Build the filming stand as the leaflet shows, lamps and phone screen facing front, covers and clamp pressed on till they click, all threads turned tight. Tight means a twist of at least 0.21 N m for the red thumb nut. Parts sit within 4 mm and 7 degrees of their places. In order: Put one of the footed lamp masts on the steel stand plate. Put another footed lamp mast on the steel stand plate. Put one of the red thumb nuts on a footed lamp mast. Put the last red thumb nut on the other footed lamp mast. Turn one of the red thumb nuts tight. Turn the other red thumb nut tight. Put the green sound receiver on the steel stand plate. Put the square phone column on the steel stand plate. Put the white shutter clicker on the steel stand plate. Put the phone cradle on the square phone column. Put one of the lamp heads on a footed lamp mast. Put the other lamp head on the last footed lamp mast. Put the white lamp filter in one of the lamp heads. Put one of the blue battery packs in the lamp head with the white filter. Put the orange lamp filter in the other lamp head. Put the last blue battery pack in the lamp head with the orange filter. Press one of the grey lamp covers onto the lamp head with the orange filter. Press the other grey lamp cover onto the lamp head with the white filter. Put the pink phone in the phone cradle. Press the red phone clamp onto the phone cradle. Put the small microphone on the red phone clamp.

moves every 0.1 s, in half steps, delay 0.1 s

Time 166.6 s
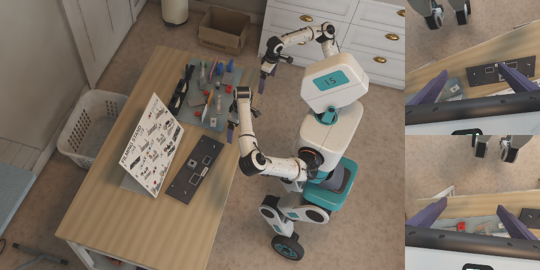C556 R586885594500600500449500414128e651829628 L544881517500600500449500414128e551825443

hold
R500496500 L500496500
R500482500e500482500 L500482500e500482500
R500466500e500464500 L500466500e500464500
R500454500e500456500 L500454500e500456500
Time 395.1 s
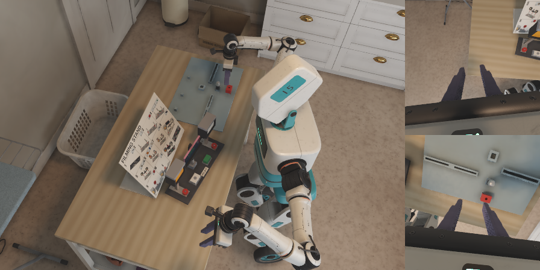C556 R540906620501600498521502598052e613850626 L505851378457590504510500600039e591836358

R520600554504516500500
R512598530502508501500
R506576514502504501500e505506498 Le500500500
R503548504
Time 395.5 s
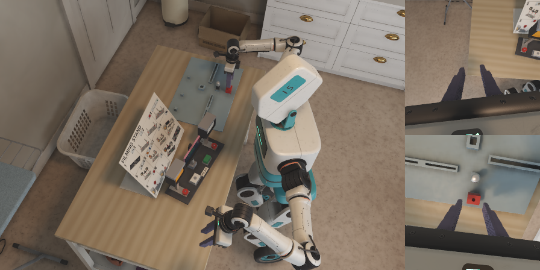C556 R543925628501600499529501596052e617849625 L505851378457590504510500600039e591836358

hold
R500504500
hold
hold
R499520502
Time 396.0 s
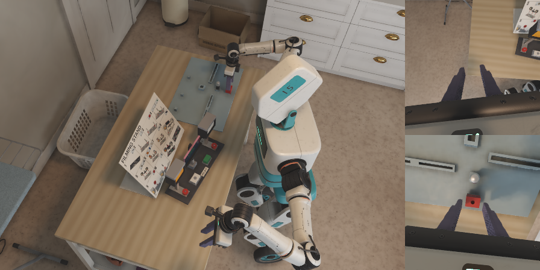C556 R543928628500600500529500596052e617850625 L505851378457590504510500600039e591836358

R499540502502498501500
R499546502
R500540500500500500460
R500522500500500500460
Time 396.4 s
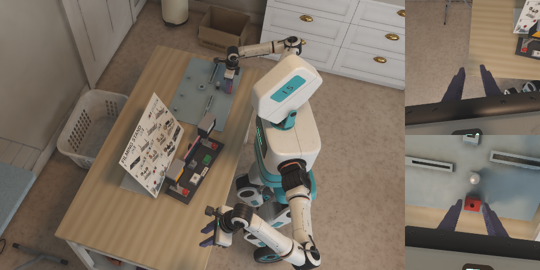C556 R543936628500600500529500596052e615849625 L505851378457590504510500600039e591836358

R499506502500500500460
R500500500
R500500500499500502490e504510497
R500500500500500500490
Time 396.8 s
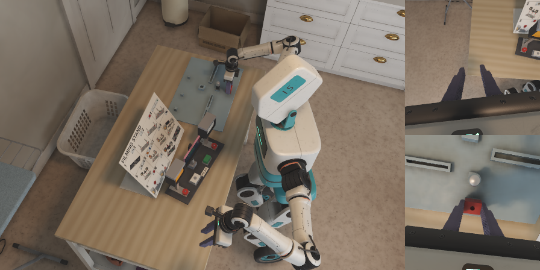C556 R543938628500600500529500596040e615850625 L505851378457590504510500600039e591836358

R500496500500500500490
R498478499
R500456500
R500430500
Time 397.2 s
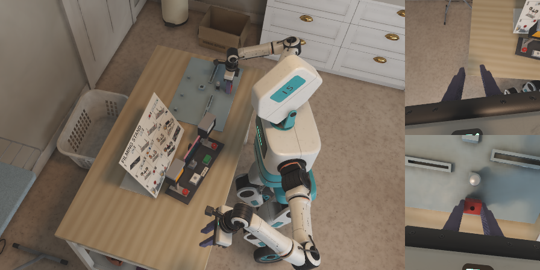C556 R543934628500600500529500596040e616850625 L505851378457590504510500600039e591836358

R497410496e508496497
R493398479e496500503
R482398455500502500500e482502509
R471418428501504498500e457502519
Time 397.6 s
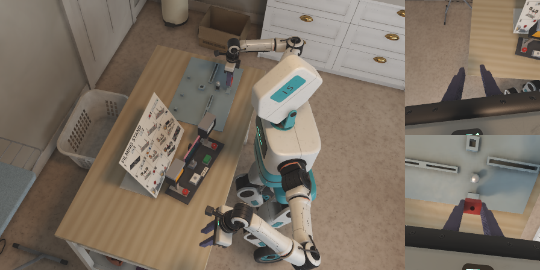C556 R542914625499600500529500596040e616849625 L505851378457590504510501600039e591836358

R462438405499506497500
R458448395
R457452392498504499500
R457454392498506499500
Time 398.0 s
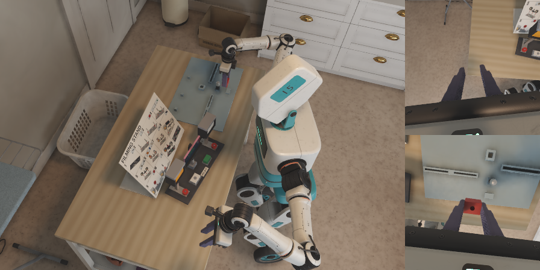C556 R533900605500600501532499595040e599848631 L505851378457590504510501600039e591836358

R457454392498506499500
R457456392498504499500
R458460390498504499500
R456464389497506501500
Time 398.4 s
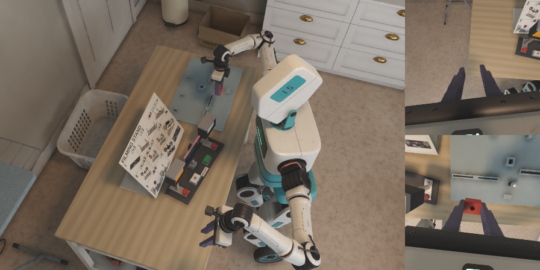C556 R523890581500600501536499593040e569846631 L505851378457590504510501600039e591836358

R455466388499506502500e365482453
R455468388500506500500e372470439
R455472387498504499500e387466431
R455476387497504501500e406454425
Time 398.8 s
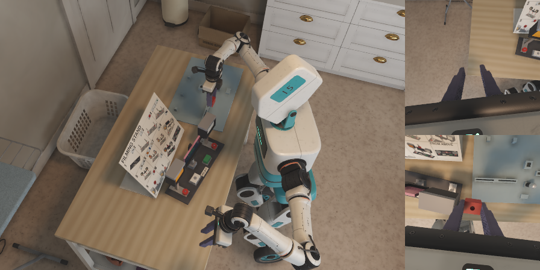C556 R513883557501600501540499592040e540840618 L505851378457590504510501600039e591836358

R455480387499506502500e420442418
R455482387499506502500
R455484384497504501500
R455488384497504501500e449458404
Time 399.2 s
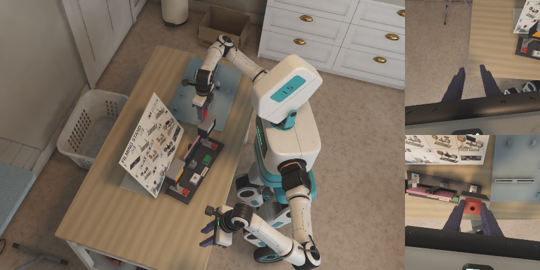C556 R503878532501600501543498590040e522830597 L505851378457590504510501600039e591836358

R455496388496506503500e460462405
R459522402e466490419
R468554424497504501500
R481562457
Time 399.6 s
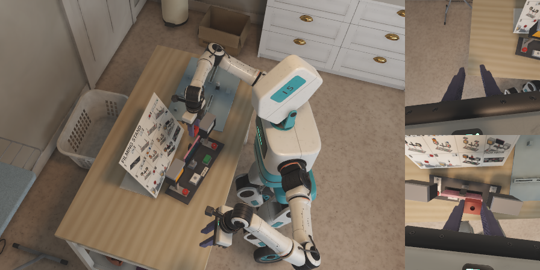C556 R493880509501600501547499588040e513827578 L505851378457590504510501600039e591836358

R492554485
R496532498
hold
R500502500
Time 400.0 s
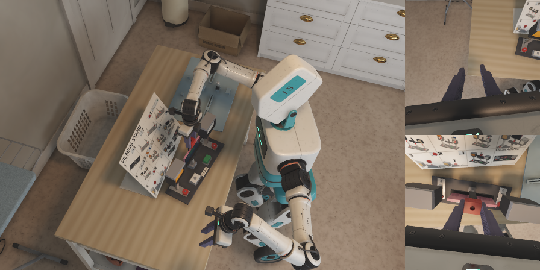C556 R491890506501600500548500588040e512830578 L505851378457590504510501600039e591836358

hold
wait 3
R502502501
R502504501502498501500
R500508500
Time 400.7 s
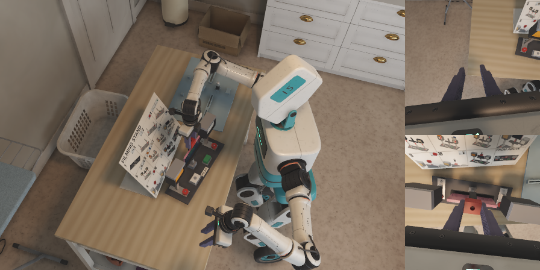C556 R492890506500600500547500588040e512830578 L505851378457590504510500600039e591836358

R500510500
R500512500
R500512500
R500512500
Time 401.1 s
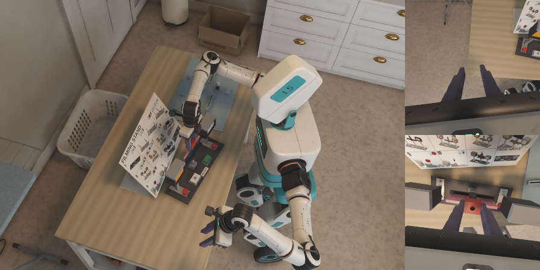C556 R492893506500600500547499588040e512831578 L505851378457590504510500600039e591836358

R500510500
R500510500
R500512500
R499514502
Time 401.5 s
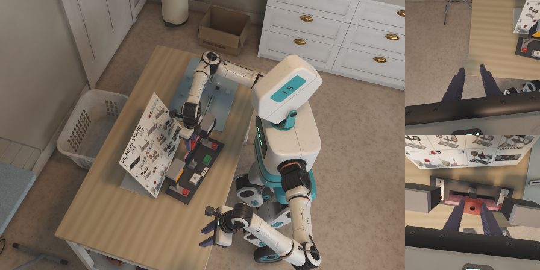C556 R492894506500600500547500588040e511832578 L505851378457590504510500600039e591836358

R499518502500500500500
R499522502
R501528503
R501530503
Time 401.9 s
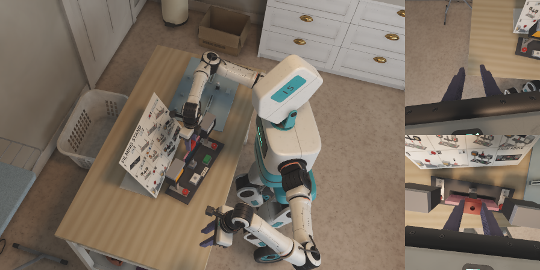C556 R492895505500600499547501588040e511833578 L506851378457590504510500600039e591836358

R497502501500500500500
R497502501
R498502499500500500500
hold
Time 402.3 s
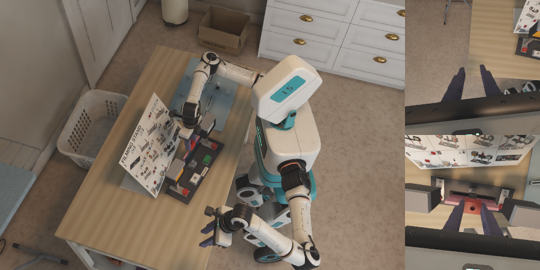C556 R491895506500600500547500588040e511833578 L505851378457590504510500600039e591836358

hold
hold
R499502502500500500513
R501502503
hold
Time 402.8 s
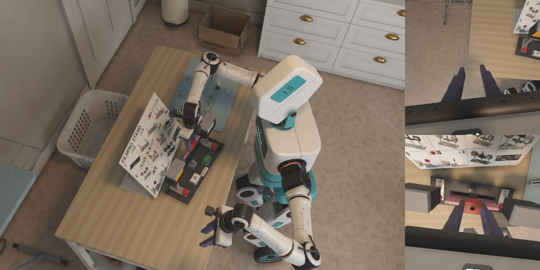C556 R491895506500600500547500588040e511833578 L505851378457590504510500600039e591836358

hold
R500502500
hold
R500498500
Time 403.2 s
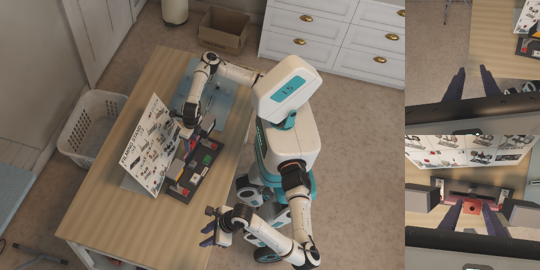C556 R491895506500600500547500588053e511833578 L505851378457590504510500600039e591836358

R500482500
R500460500
R500440500
R501424503
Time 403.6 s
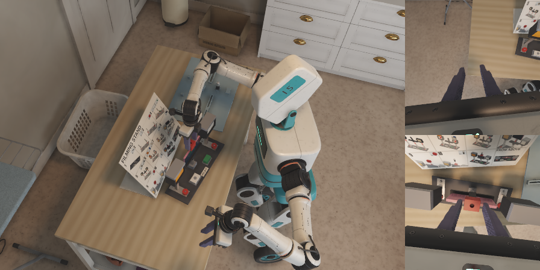C556 R491887506500600500547500588053e512829578 L505851378457590504510500600039e591836358

R510436534500502500500
R521460575500506500486
R526492606500508500500
R529516619501508498500
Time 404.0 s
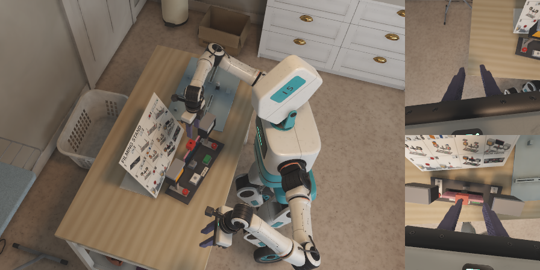C556 R496878520499600499550501587053e518827590 L505851378457590504510500599039e591836358

R531530622501510498500
R531532622503510499500
R533532623503510499500
R533534623501508498500
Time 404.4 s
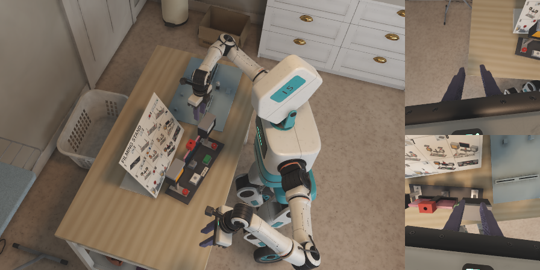C556 R503884547499600499556501583039e535835613 L505851378457590504510500599039e591836358

R531534622501508498500
R531532622503510499500
R532530621503510499500
R531530622503508499500
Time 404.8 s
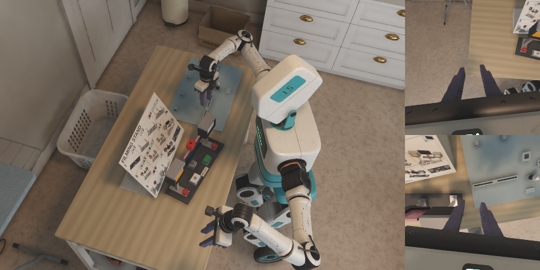C556 R510891573500600499562501579039e559844628 L505851378457590504510500599039e591836358

R531532622503508499500
R531532622500510500500
R531530622500510500500e600530509 Le500498500
R532530621503508499500
